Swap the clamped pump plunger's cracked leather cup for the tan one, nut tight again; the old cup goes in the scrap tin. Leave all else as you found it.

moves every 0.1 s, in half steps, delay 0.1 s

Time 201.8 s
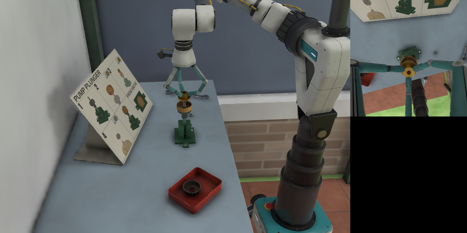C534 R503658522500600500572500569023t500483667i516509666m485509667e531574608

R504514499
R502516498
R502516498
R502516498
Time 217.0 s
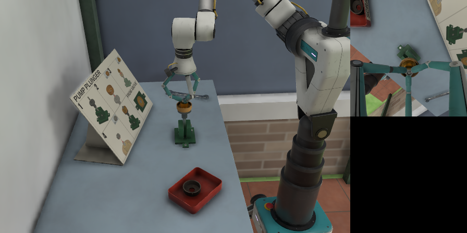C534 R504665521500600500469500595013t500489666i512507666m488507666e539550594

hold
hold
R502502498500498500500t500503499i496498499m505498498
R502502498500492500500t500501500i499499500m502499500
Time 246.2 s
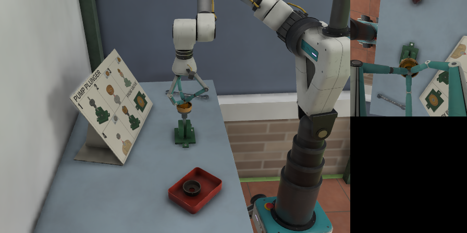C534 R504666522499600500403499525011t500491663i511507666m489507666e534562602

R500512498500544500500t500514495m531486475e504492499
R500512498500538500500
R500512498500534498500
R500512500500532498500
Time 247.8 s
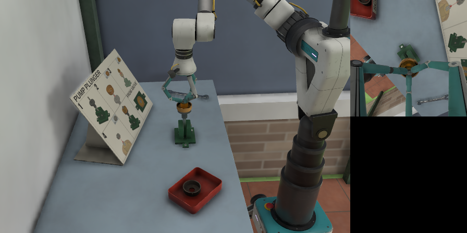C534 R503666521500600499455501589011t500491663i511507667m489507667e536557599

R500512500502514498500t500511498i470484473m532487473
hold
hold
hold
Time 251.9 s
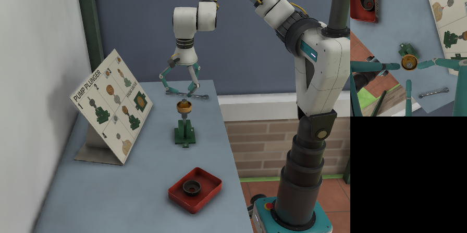C534 R505655522500600500456500590047t500470668i526515668m475515668e540553602

R548420514502462498500
R540436512500468498500
R531452508500476498500
R520472504
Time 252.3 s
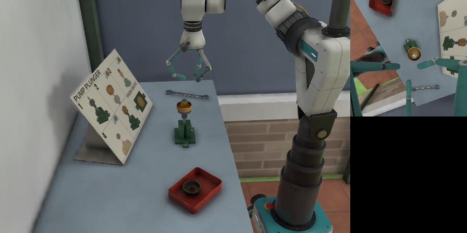C534 R512642525499600500439500579047t500470668i526515668m475515668e546550607

hold
hold
R502500498500498500500
hold
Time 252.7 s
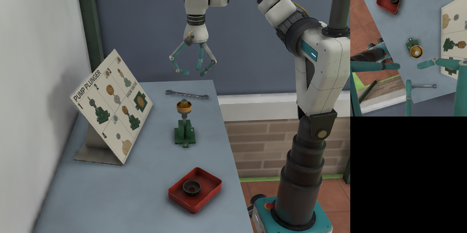C534 R514638525500600500435500576047t500470668i526515668m475515668e548549608

hold
hold
hold
hold
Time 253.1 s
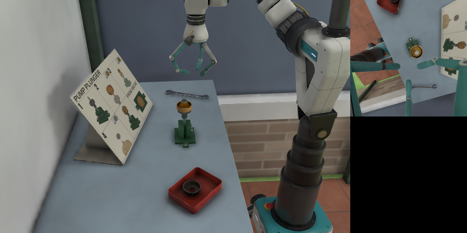C534 R514638526500600500434500575047t500470668i526515668m475515668e548549608

hold
hold
hold
hold
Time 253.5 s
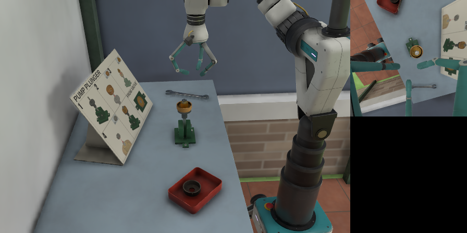C534 R514638526500600500434500575047t500470668i526515668m475515668e548549608

done
